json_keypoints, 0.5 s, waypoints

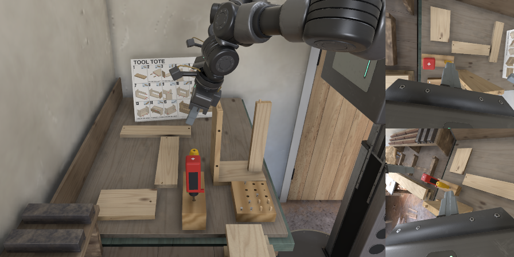R 591 -73 342, 38 59 -71, 51 -77 -37, 0. L 626 127 340, 31 -21 -93, -18 -97 16, 0. Base. Camera 663 854 741, -5 -86 -51, -100 6 1
{"right": {"points": [545.7, -144.1, 427.0, 585.5, -65.0, 345.4, 595.8, -80.4, 337.9]}, "left": {"points": [588.5, 152.8, 451.4, 623.9, 117.3, 341.9, 627.6, 136.7, 338.7]}, "base": [0.0, 0.0, 0.000]}

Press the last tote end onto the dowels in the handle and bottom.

{"right": {"points": [607.3, -51.8, 440.5, 658.5, -7.8, 340.8, 661.2, -27.0, 335.7]}, "left": {"points": [639.4, 196.8, 442.8, 686.0, 155.5, 339.7, 689.5, 174.9, 335.4]}}
